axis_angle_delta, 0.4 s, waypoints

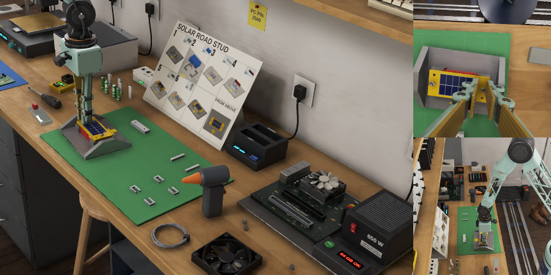R 553 -194 70, -1 1 -100, 10 99 1, 17. Base. Camera -217 -1616 977, 57 63 -52, 76 -65 5

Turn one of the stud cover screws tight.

position: 2.3 -0.5 -0.2; rotation: -0.82 -0.50 -0.28 0.4; gripper: 1.5
base: 0.0 0.0 0.0
